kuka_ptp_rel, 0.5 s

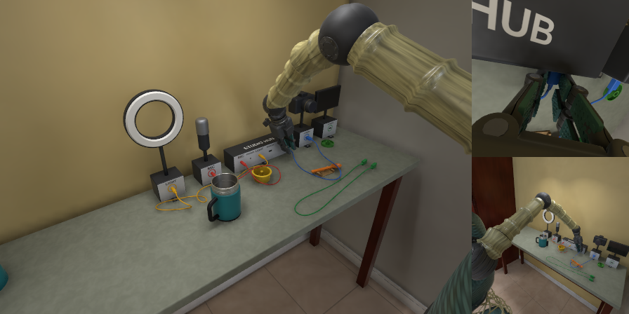R joints 119 -9 -20 73 -1 -46 -3, 919 -368 55, 2 -38 -93, 2 -93 38, 18. Torso joints 641. Base. Camera 147 354 624, 74 -44 -51, -53 -85 -4

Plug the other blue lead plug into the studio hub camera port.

PTP_REL {A1 0.02, A2 0.11, A3 0.05, A4 -0.18, A5 0.04, A6 -0.42, A7 -0.04}
GRIP(32.4)
